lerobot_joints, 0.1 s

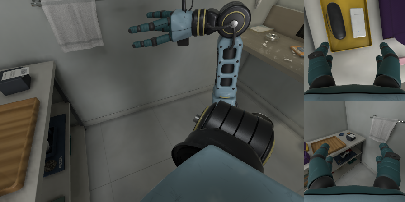R joints 0 41 67 137 -88 87 -94, 377 -392 358, 92 32 -20, 33 -95 -2, 112, tips 19 -66 131, 19 66 131, -19 66 131, -19 -66 131. L joints 1 80 23 70 -81 101 -147, 410 571 157, 26 -37 -89, -66 -74 12, 112, tips 19 66 131, 19 -66 131, -19 -66 131, -19 66 131. Torso joints 614. Base. Head -53 47. Camera 101 -63 514, 41 -54 -73, -80 -61 0
{"right_j1.pos": 0.2, "right_j2.pos": 40.9, "right_j3.pos": 66.9, "right_j4.pos": 136.6, "right_j5.pos": -88.4, "right_j6.pos": 87.0, "right_j7.pos": -94.1, "right_grip.pos": 100, "right_thumb_x.pos": 18.6, "right_thumb_y.pos": -65.8, "right_thumb_z.pos": 131.2, "right_index_x.pos": 18.6, "right_index_y.pos": 65.7, "right_index_z.pos": 131.2, "right_middle_x.pos": -18.6, "right_middle_y.pos": 65.7, "right_middle_z.pos": 131.2, "right_ring_x.pos": -18.6, "right_ring_y.pos": -65.7, "right_ring_z.pos": 131.2, "left_j1.pos": 0.6, "left_j2.pos": 80.3, "left_j3.pos": 22.9, "left_j4.pos": 70.2, "left_j5.pos": -80.6, "left_j6.pos": 101.4, "left_j7.pos": -147.4, "left_grip.pos": 100, "left_thumb_x.pos": 18.6, "left_thumb_y.pos": 66.1, "left_thumb_z.pos": 131.0, "left_index_x.pos": 18.6, "left_index_y.pos": -66.1, "left_index_z.pos": 131.0, "left_middle_x.pos": -18.6, "left_middle_y.pos": -66.1, "left_middle_z.pos": 131.0, "left_ring_x.pos": -18.6, "left_ring_y.pos": 66.1, "left_ring_z.pos": 131.0, "t1.pos": 614.0, "forward.pos": 0.0, "left.pos": 0.0, "turn_left.pos": 0.0, "pan.pos": -52.7, "tilt.pos": 46.8}

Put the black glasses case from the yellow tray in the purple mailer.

{"right_j1.pos": 0.2, "right_j2.pos": 40.9, "right_j3.pos": 66.9, "right_j4.pos": 136.6, "right_j5.pos": -88.4, "right_j6.pos": 87.0, "right_j7.pos": -94.1, "right_grip.pos": 100, "right_thumb_x.pos": 18.6, "right_thumb_y.pos": -65.8, "right_thumb_z.pos": 131.2, "right_index_x.pos": 18.6, "right_index_y.pos": 65.7, "right_index_z.pos": 131.2, "right_middle_x.pos": -18.6, "right_middle_y.pos": 65.7, "right_middle_z.pos": 131.2, "right_ring_x.pos": -18.6, "right_ring_y.pos": -65.7, "right_ring_z.pos": 131.2, "left_j1.pos": 0.6, "left_j2.pos": 80.2, "left_j3.pos": 23.0, "left_j4.pos": 70.2, "left_j5.pos": -80.6, "left_j6.pos": 101.4, "left_j7.pos": -147.4, "left_grip.pos": 100, "left_thumb_x.pos": 18.6, "left_thumb_y.pos": 66.1, "left_thumb_z.pos": 131.0, "left_index_x.pos": 18.6, "left_index_y.pos": -66.2, "left_index_z.pos": 131.0, "left_middle_x.pos": -18.6, "left_middle_y.pos": -66.2, "left_middle_z.pos": 131.0, "left_ring_x.pos": -18.6, "left_ring_y.pos": 66.2, "left_ring_z.pos": 131.0, "t1.pos": 614.0, "forward.pos": 5.2, "left.pos": -4.8, "turn_left.pos": -4.5, "pan.pos": -52.7, "tilt.pos": 46.8}
